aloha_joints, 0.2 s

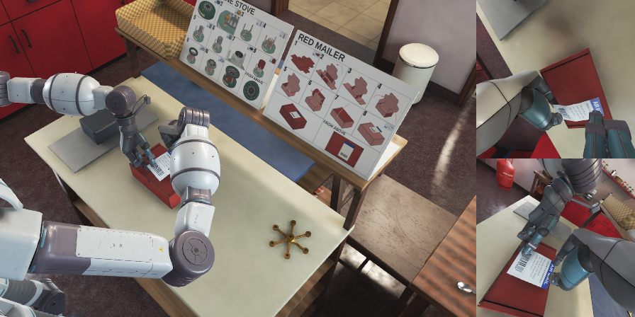R joints 61 33 -58 93 80 -66 -39, 663 -17 160, 1 2 -100, 11 99 2, 8, tips 21 38 153, 23 79 155, 9 54 93. L joints 61 40 -68 103 84 -79 157, 571 15 130, -2 -86 -51, 35 -49 80, 5, tips 22 -40 153, 24 -76 155, 9 -54 93. Torso joints 547. Base. Camera 85 -883 1302, 47 45 -76, 69 -73 0
[1.067, 0.700, -1.179, 1.789, 1.467, -1.384, 2.742, 0.04, 0.022, -0.040, 0.153, 0.024, -0.076, 0.155, 0.009, -0.054, 0.093, 1.073, 0.575, -1.015, 1.617, 1.401, -1.160, -0.687, 0.07, 0.021, 0.038, 0.153, 0.023, 0.079, 0.155, 0.009, 0.054, 0.093, 0.547, 0.000, 0.000, 0.000]

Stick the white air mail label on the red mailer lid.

[1.066, 0.700, -1.179, 1.789, 1.468, -1.383, 2.741, 0.04, 0.022, -0.040, 0.153, 0.024, -0.076, 0.155, 0.009, -0.054, 0.092, 1.073, 0.574, -1.015, 1.616, 1.400, -1.160, -0.687, 0.07, 0.021, 0.038, 0.153, 0.023, 0.078, 0.155, 0.009, 0.054, 0.093, 0.547, 0.000, 0.000, 0.000]
